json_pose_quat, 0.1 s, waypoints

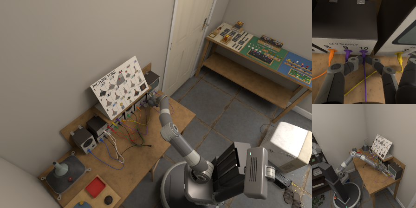R 544 -616 51, 55 -37 -74, -56 -83 0, 4, tips 0 -15 175, 30 125 157, 0 12 178, -30 126 155. Camera 449 423 1460, 0 -59 -81, -99 -10 7
{"arm": {"position": [0.544, -0.616, 0.051], "rotation": [0.105, 0.893, -0.273, 0.342], "gripper": 0.004, "thumb": [0.000, -0.015, 0.175], "index": [0.030, 0.125, 0.157], "middle": [0.000, 0.012, 0.178], "ring": [-0.030, 0.126, 0.155]}}

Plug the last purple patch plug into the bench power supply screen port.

{"arm": {"position": [0.546, -0.617, 0.052], "rotation": [0.102, 0.894, -0.272, 0.340], "gripper": 0.009, "thumb": [0.000, -0.018, 0.175], "index": [0.030, 0.125, 0.156], "middle": [0.000, 0.016, 0.178]}}
